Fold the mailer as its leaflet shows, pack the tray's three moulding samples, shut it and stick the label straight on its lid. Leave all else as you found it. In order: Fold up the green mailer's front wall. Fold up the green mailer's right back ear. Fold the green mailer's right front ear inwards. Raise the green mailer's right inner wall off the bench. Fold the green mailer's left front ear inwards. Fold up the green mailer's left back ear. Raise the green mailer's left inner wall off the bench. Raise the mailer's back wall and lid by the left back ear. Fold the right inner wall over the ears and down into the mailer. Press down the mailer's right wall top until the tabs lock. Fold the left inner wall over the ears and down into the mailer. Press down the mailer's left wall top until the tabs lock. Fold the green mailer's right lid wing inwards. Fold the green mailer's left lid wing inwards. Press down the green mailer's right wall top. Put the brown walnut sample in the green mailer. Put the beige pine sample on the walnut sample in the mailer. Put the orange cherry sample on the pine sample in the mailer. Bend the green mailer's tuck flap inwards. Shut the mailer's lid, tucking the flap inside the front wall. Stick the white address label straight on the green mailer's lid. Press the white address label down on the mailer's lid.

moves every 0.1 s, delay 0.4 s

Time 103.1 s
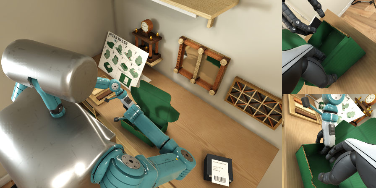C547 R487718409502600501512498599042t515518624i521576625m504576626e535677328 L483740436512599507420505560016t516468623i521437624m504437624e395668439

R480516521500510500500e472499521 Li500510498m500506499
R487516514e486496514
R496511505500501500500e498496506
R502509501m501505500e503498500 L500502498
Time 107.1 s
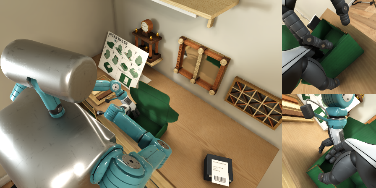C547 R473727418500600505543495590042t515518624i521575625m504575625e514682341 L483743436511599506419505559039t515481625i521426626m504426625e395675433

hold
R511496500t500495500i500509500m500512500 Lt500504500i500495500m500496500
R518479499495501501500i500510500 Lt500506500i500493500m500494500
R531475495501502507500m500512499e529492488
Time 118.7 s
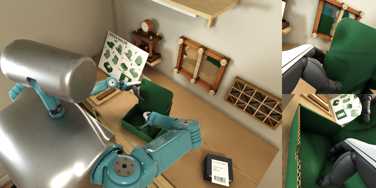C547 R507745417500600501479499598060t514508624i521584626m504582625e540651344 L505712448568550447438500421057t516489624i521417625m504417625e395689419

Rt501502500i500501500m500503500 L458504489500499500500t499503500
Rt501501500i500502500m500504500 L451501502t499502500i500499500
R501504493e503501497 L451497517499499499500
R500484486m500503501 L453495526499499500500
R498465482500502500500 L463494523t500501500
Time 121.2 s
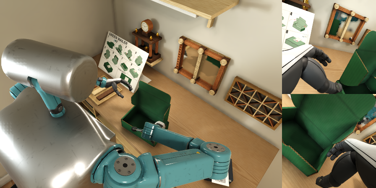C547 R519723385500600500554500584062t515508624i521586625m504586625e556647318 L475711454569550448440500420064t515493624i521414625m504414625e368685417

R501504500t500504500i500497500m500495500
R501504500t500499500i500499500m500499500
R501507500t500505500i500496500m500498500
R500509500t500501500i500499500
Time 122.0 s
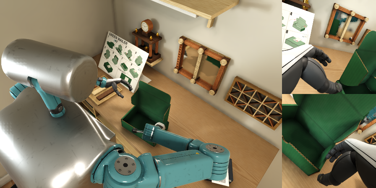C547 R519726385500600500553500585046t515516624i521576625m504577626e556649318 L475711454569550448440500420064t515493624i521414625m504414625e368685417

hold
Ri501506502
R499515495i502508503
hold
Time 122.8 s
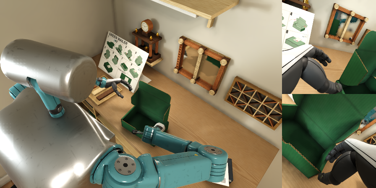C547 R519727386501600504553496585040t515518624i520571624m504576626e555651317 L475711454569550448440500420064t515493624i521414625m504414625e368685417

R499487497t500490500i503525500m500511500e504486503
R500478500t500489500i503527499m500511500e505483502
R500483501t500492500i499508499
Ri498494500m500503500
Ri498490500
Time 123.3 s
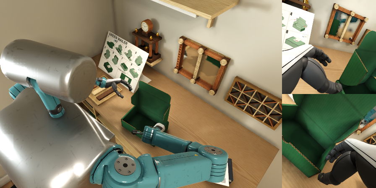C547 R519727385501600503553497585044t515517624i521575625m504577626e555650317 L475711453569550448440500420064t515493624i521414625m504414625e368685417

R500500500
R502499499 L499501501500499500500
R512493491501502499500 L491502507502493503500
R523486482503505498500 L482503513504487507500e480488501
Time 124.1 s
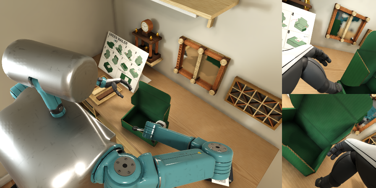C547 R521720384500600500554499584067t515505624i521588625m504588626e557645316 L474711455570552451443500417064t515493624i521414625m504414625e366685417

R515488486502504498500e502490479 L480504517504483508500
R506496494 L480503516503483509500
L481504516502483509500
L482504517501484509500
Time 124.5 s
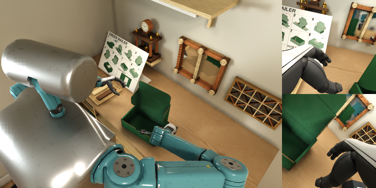C547 R532712375504600505562493579067t515505624i521588625m504588626e560641300 L465713463573562471464499407064t515493624i521414625m504414625e360683414

L482504516501484510500
L482502516500484510500
L483503515499484510500
L483503516499484510500
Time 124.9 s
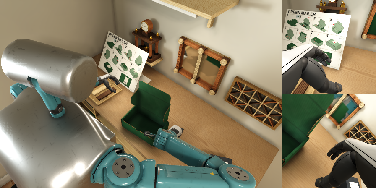C547 R536709371506600507564491576067t515505624i521588625m504588626e561638295 L457714470569572491487500401064t515493624i521414625m504414625e361689407

L484503516499484511500
L484504515498485511500
L485505515497485511500
L485505515496485511500e517498513
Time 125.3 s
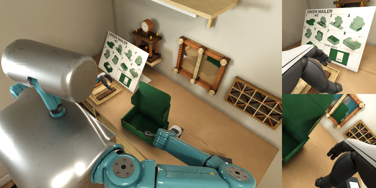C547 R536709371506600507564491576067t515505624i521588625m504588626e561638295 L448716478558581506511500401064t515493624i521414625m504414625e367692405

L486506515496485511500e517497515
L486507515496486511500
L487510514495486511500
L487512513495486511500
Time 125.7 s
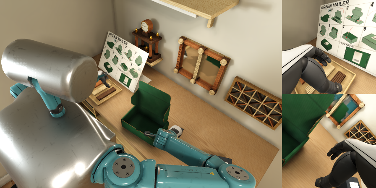C547 R536709371506600507564491576067t515505624i521588625m504588626e561638295 L441718485543589515533500406064t515493624i521414625m504414625e374693407

L490515511495486511500
L492518510494487511500
L492524510493489511500
L491527510492492509500
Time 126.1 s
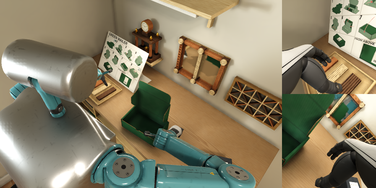C547 R536709371506600507564491576067t515505624i521588625m504588626e561638295 L434721491525595517552501415064t515493624i521414625m504414625e382692413

L494519507495496505500
L498507503498499502500
hold
hold
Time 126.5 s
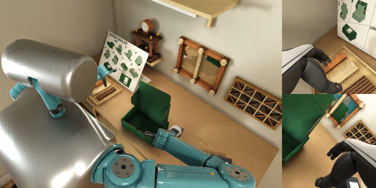C547 R536709371506600507564491576067t515505624i521588625m504588626e561638295 L429729495506599511567504426064t515493624i521414625m504414625e392690418

L500500500
L504500494
L513500482
R500500500 L520501473
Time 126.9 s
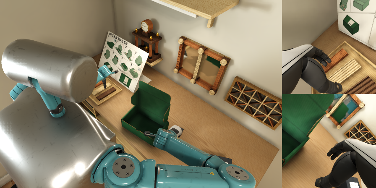C547 R536709371506600507564491576067t515505624i521588625m504588626e561638295 L428734497501600506569503428064t515493624i521414625m504414625e396688420

L522501470
L517500477
L508500488
hold
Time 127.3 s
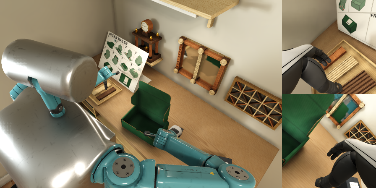C547 R536709371506600507564491576067t515505624i521588625m504588626e561638295 L431734492502600506569503428064t515493624i521414625m504414625e396689419

hold
hold
L501504501t500497500i500503500m500503500
L500508501t500495500i500505500m500505500
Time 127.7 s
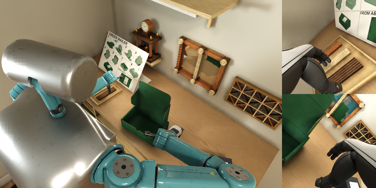C547 R536709371506600507564491576067t515505624i521588625m504588626e561638295 L437734484501600506569504428064t515493624i521414625m504414625e399692414

L500510500500501500500t500495500i500505500
L500510500t500495500i500505500m500505500
L500509500t500496500i500505500m500505500
L500510500t500496500i500504500m500505500
L500513500t500499500i500501500m500500501
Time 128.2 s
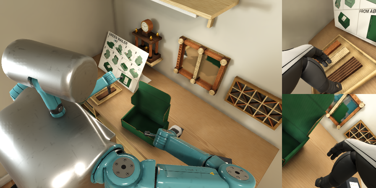C547 R536709371506600507564491576067t515505624i521588625m504588626e561638295 L437736485501600506569503428057t515490624i521417625m504417625e399692414

L500515500t500495500i500504500m500501500e500500500
L500510500t500499500i500501500e499499501
Lt500497500i500502500m500502500
Lt500499500i500499500m500501500
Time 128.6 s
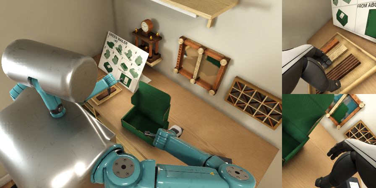C547 R536709371506600507564491576067t515505624i521588625m504588626e561638295 L437741484501600506569503427047t515485624i521423625m504423625e399693413

L499502500
hold
Lt500495500i500505500m500505500
hold
Li500505500m500505500
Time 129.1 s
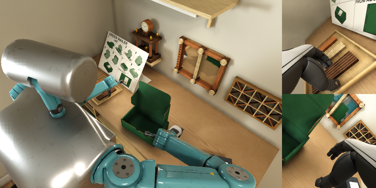C547 R536709371506600507564491576067t515505624i521588625m504588626e561638295 L437744484502600506569503427044t515483624i521424625m504424625e399693413

Lt500495500i500505500m500505500
Lt500495500i500505500m500505500
Lt500495500i500505500m500505500
Lt500496499i500502499m500501499
Lt501488498i500506499m500502499
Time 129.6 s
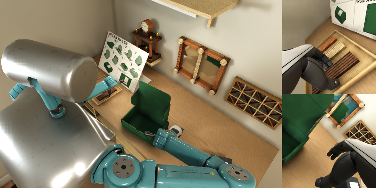C547 R536709371506600507564491576067t515505624i521588625m504588626e561638295 L437744484502600506569503427037t515481624i521429625m504429625e399693413

Lt502480496i499510497m500504498
Lt502478495i499512497m500506498
Lt502478495i499513496m500507498
hold
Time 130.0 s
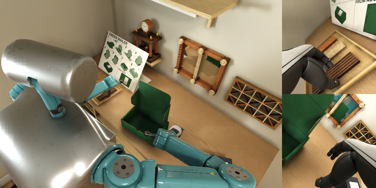C547 R536709371506600507564491576067t515505624i521588625m504588626e561638295 L437744484502600506569503427033t515481625i521432625m504432625e399693413

hold
L499491500
L501479499501501501500
L510469493503505500500
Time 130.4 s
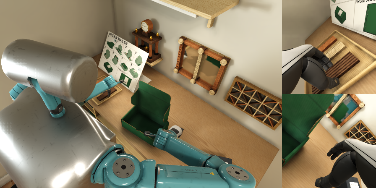C547 R536709371506600507564491576067t515505624i521588625m504588626e561638295 L437744484502600506569503427031t515479624i521433625m504433625e399693413

L519468484504510498500
L521471477504514498500
L519475475504517499500
L516481471504518499500e481505491
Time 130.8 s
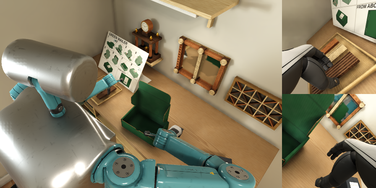C547 R536709371506600507564491576067t515505624i521588625m504588626e561638295 L438738484502600507568504426031t515479625i520433625m504433625e399693414

L513485466504518499500e478505490
L510489463504518499500
L508492462503519499500
L508494461503519499500t501479495
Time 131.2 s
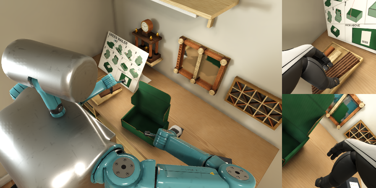C547 R536709371506600507564491576067t515505624i521588625m504588626e561638295 L446726475506599512550508414031t515479625i520433625m504433625e395695410

L508494461503518499500
L508494461502518500500
L509494462502519500500e482498495
L511494462502519500500e485498497
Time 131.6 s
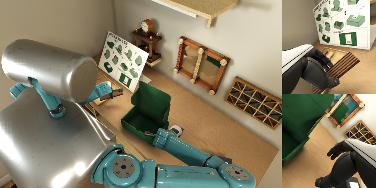C547 R536709371506600507564491576067t515505624i521588625m504588626e561638295 L450722459511598516526512404031t515479625i520433625m504433625e385697405

L515495464501518500500e492499497
L520496466501518500500e500500498
L526497469501519501500
L530499473500519501500
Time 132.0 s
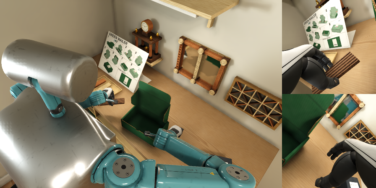C547 R536709371506600507564491576067t515505624i521588625m504588626e561638295 L454719443516597516499516401031t515478625i520433625m504433625e377697401

L532499477499519501500
L533500478500519502500
L535500479500518502500e524501508
L539501481499515502500e532501507
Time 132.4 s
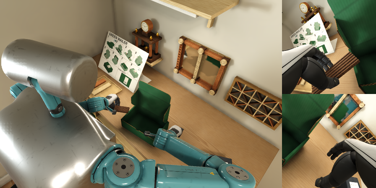C547 R536709371506600507564491576067t515505624i521588625m504588626e561638295 L463717428519597513472518406031t515478625i520433625m504433625e376697400

L543502483498511502500e540501502
L547505488497506503500e547500497
L549509494497502504500e550497495
L542522499497500505500e541496495
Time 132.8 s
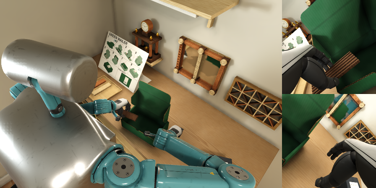C547 R536709371506600507564491576067t515505624i521588625m504588626e561638295 L478718419519598508448517416031t515478625i520433625m504433625e385698402

L531536503498500505500
L518546504498500505500
L509548504498499504500
L502539502498499502500
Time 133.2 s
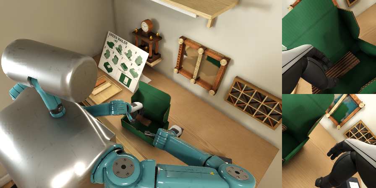C547 R536709371506600507564491576067t515505624i521588625m504588626e561638295 L497721414514599503441511420031t515478625i520433625m504433625e404698402

L500527501
L499513501500500500500
L499504500
Lt500479495
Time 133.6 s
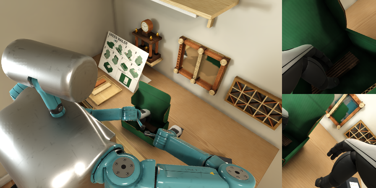C547 R536709371506600507564491576067t515505624i521588625m504588626e561638295 L505739416506600500441504419031t515478625i520433625m504433625e413697399

R500500500
hold
hold
Lt501484496i500510497m500505498
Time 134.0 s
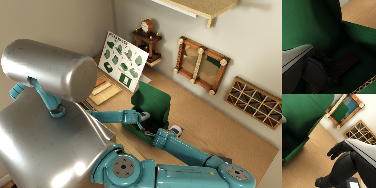C547 R536709371506600507564491576067t515505624i521588625m504588626e561638295 L504744416506600500441503419030t515478624i520433625m504433625e413697398

Lt500495499i500503499m500502499
Lt500501500i500499500m500499500
Lt500501500i500499500m500499500
Lt500502500i500498500m500498500
Lt500502500i500498500m500498500
Lt500506500i500493500m500493500
Lt501509500i500491500m500491500
Lt501509500
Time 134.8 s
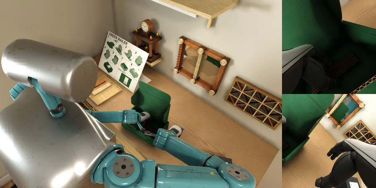C547 R536709371506600507564491576067t515505624i521588625m504588626e561638295 L504744416506600500441503419034t514480624i521431625m504431625e413697398

Lt501507500
Lt501504500
hold
Lt501500500m501500500
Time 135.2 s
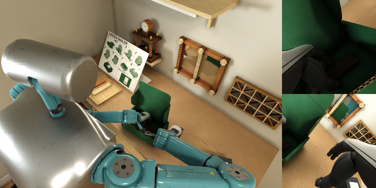C547 R536709371506600507564491576067t515505624i521588625m504588626e561638295 L504744416506600500441503419048t514486624i521423625m504423625e413697398

hold
L500497500t501498500
L499478499
L497457498t500496500e500497509
L488449497e496497511
L477454496t499497500e488500509
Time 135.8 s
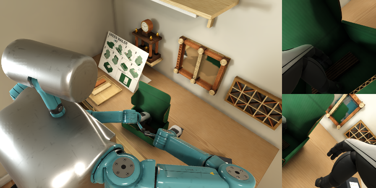C547 R536709371506600507564491576067t515505624i521588625m504588626e561638295 L504744416506600500441503419055t515491624i521421625m504421625e413697398

L463467496500496499500e475504503
L452480498500492497500e463507499
L446489506500489496500e454506498
L446494513500488496500e451503499
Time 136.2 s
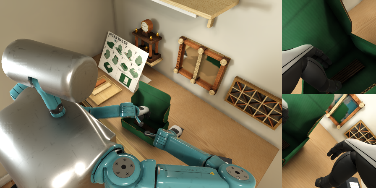C547 R536709371506600507564491576067t515505624i521588625m504588626e561638295 L501727415507600500441504419051t516487624i521421625m504421625e412697401

L448498521500488496500e450498501
L451501525500488497500e451494502
L459502529502486496500e459493501
L468502533503484495500
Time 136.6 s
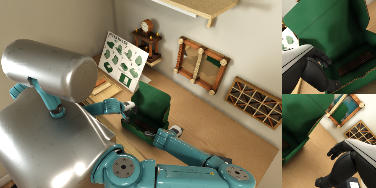C547 R536709371506600507564491576067t515505624i521588625m504588626e561638295 L481719416512599501451506413050t515486624i521421625m504421625e398699401

L475503536504483495500
L478504538505482495500
L479505538505481495500
L479504539504481496500e495498500
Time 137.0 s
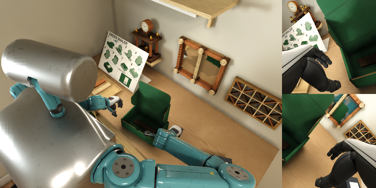C547 R536709371506600507564491576067t515505624i521588625m504588626e561638295 L462719427518598505469510406050t515486624i521421625m504421625e378697402

L480504540503481497500e500498503
L480504541502481498500e504499504
L480504541501481499500e508501506
L479503541500480500500e512501509
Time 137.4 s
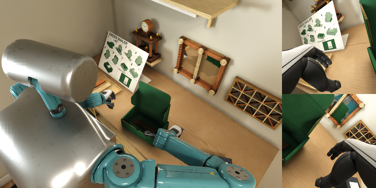C547 R536709371506600507564491576067t515505624i521588625m504588626e561638295 L453720443522596516496517402050t515486624i521421625m504421625e371696400

L480503541498480500500
L481503541496481501500
L481504540494482502500
L482505539493482502500
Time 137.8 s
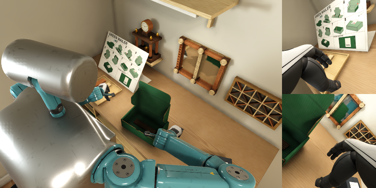C547 R536709371506600507564491576067t515505624i521588625m504588626e561638295 L445722461519595524523519405050t515486624i521421625m504421625e372695402

L483508538492482503500
L483512536492483503500
L484521534491486504500e523487523
L486528530490490504500
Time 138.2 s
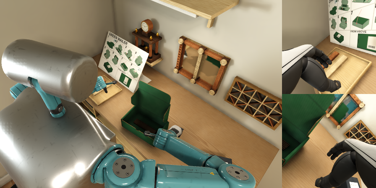C547 R536709371506600507564491576067t515505624i521588625m504588626e561638295 L436724478511597521549513414050t515486624i521421625m504421625e380695408

L491520519494495502500
hold
L499501500500500500500
hold
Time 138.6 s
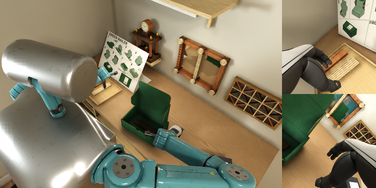C547 R536709371506600507564491576067t515505624i521588625m504588626e561638295 L429731493503599510567505426050t515486624i521421625m504421625e390691417

L500500500
L500506500
L500517499
L500524499
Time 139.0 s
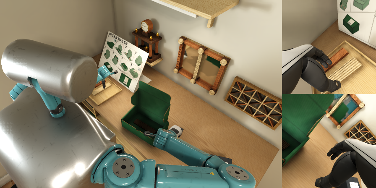C547 R536709371506600507564491576067t515505624i521588625m504588626e561638295 L427734496502600506569503427050t515486624i521421625m504421625e394689420

L500522500
L500515501
L500507500
hold
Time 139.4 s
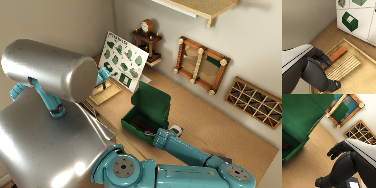C547 R536709371506600507564491576067t515505624i521588625m504588626e561638295 L427739495502600506569503427050t515486624i521421625m504421625e394689420

hold
hold
Lt501495500i500505500m500505500
hold
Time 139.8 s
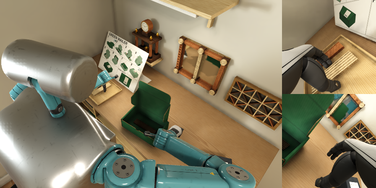C547 R536709371506600507564491576067t515505624i521588625m504588626e561638295 L427744496502600506569503427050t515486624i521421625m504421625e396689419

Li500505500m500505500
Lt500495500i500505500m500505500
Li500505500m500505500
Lt500495500i500505500m500505500
Lt500495500i500505500m500505500
Lt500494500i500505500m500505500
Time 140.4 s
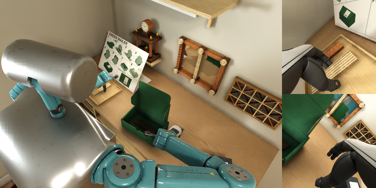C547 R536709371506600507564491576067t515505624i521588625m504588626e561638295 L427744496502600506569503427043t515484624i521426625m504426625e396689419

Li500505500m500505500
Lt501495499i500502499m500501499
Lt501487498i500506498m500503498
Lt502480496i500510497m500505498
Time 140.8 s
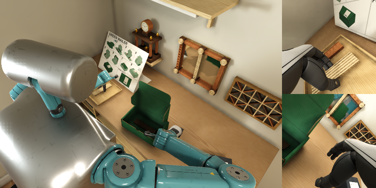C547 R536709371506600507564491576067t515505624i521588625m504588626e561638295 L428744496502600506569503427035t515482625i521432625m505432625e396689419

Lt502478495i500512497m500506498
Lt502478495i500512496m500507498
Li499513496
hold
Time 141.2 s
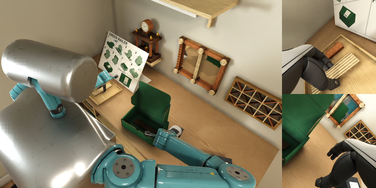C547 R536709371506600507564491576067t515505624i521588625m504588626e561638295 L427744496502600506569503427033t515482625i521434625m505434625e396689419

hold
L499490500
L501478499501501501500
L511469492503505500500
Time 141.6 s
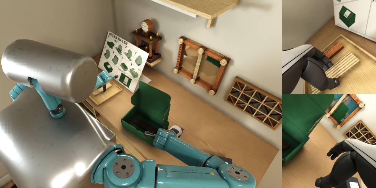C547 R536709371506600507564491576067t515505624i521588625m504588626e561638295 L427744496502600506569503427031t515480624i521435625m504434625e396689419

L520467483504509499500
L523469476504514499500
L522474472504517499500e482505490
L519482466504519499500e478506488
